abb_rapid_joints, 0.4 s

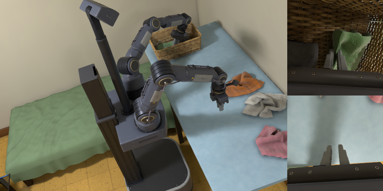R joints 5 20 1 102 -24 58 8, 440 -280 973, 0 0 -100, 1 -100 0, 16. L joints 38 63 13 40 -43 96 -113, 450 550 838, -51 0 -86, -86 0 51, 8. Torso joints 515. Base. Camera 19 -1312 2201, 4 73 -68, 94 -25 -22
T_ROB_R: MoveAbsJ [5.2,19.9,0.9,102.5,-24.1,58.2,8.3], vmax, fine, tool0;
T_ROB_R: g_MoveTo 16.0;
T_ROB_L: MoveAbsJ [38.3,62.9,13.0,40.2,-42.6,96.3,-112.5], vmax, fine, tool0;
T_ROB_L: g_MoveTo 8.3;
Set_torso [514.9];
Set_base [0.0,0.0,0.0];

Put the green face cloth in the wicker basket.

T_ROB_L: g_MoveTo 26.5;
Set_base [-0.1,-0.2,0.0];
